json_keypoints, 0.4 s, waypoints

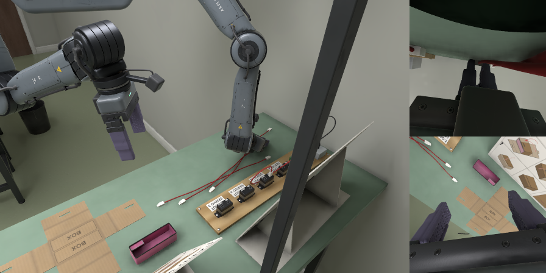R 374 78 338, 10 14 -99, 95 -32 5, 94. L 96 590 18, -38 77 -51, -90 -44 0, 11. Base. Camera 878 81 708, -76 25 -60, 29 96 2
{"right": {"points": [363.0, 61.8, 456.5, 320.5, 96.5, 335.5, 428.4, 60.1, 340.8]}, "left": {"points": [141.6, 497.3, 79.8, 82.3, 582.8, 18.2, 109.9, 596.4, 18.3]}, "base": [0.0, 0.0, 0.000]}

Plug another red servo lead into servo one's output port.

{"right": {"points": [363.1, 62.2, 456.5, 320.6, 96.6, 335.5, 428.4, 60.1, 340.9]}, "left": {"points": [152.9, 499.6, 169.0, 104.3, 566.2, 81.2, 119.4, 579.3, 85.2]}}
